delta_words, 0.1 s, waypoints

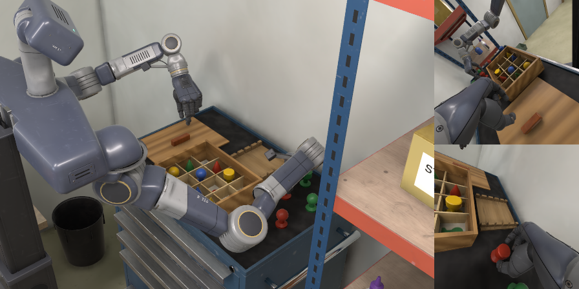R 211 1036 1246, -10 99 4, 0 -4 100, 27, tips 15 17 124, 15 76 126, 6 43 74, -10 40 66, -21 39 60. L -102 962 1483, 2 100 -3, -46 3 89, 18, tips 15 -24 124, 15 -70 125, 6 -43 74, -10 -40 66, -22 -39 59. Base. Camera 1090, 0 58 81, 100 0 0

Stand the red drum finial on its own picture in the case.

R right 0 close 10t500507500i500492500m500500500r500500499l500500500 L right 0 open 1t500500500i500500500m500500500r500500500l500500499 B500500500
